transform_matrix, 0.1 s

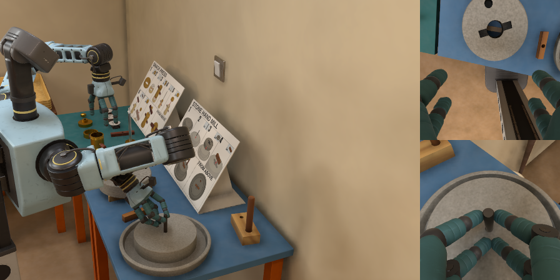R 358 -199 104, 38 -59 -71, -84 -53 0, 9, tips 19 -14 131, 19 11 131, -19 8 131, -19 -5 131. L 370 186 314, -1 -2 -100, -1 -100 2, 94, tips 19 55 131, 19 -55 131, -19 -55 131, -19 55 131. Base. Camera -311 -1269 1015, 56 70 -45, 79 -61 3
right matrix: 0.377 -0.845 0.379 0.358 -0.602 -0.535 -0.593 -0.199 0.704 -0.005 -0.710 0.104; gripper: 0.009; thumb: 0.019 -0.014 0.131; index: 0.019 0.011 0.131; middle: -0.019 0.008 0.131; ring: -0.019 -0.005 0.131
left matrix: 1.000 -0.011 -0.011 0.370 -0.011 -1.000 -0.022 0.186 -0.011 0.022 -1.000 0.314; gripper: 0.094; thumb: 0.019 0.055 0.131; index: 0.019 -0.055 0.131; middle: -0.019 -0.055 0.131; ring: -0.019 0.055 0.131
base: 0.000 0.000 0.000

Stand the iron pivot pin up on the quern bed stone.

right matrix: 0.377 -0.845 0.379 0.358 -0.601 -0.535 -0.594 -0.198 0.704 -0.004 -0.710 0.106; gripper: 0.023; thumb: 0.019 -0.023 0.131; index: 0.019 0.020 0.131; middle: -0.019 0.019 0.131; ring: -0.019 -0.018 0.131
left matrix: 0.998 -0.045 -0.034 0.379 -0.048 -0.996 -0.080 0.191 -0.030 0.081 -0.996 0.300; gripper: 0.081; thumb: 0.019 0.046 0.132; index: 0.019 -0.042 0.133; middle: -0.019 -0.042 0.133; ring: -0.019 0.042 0.133
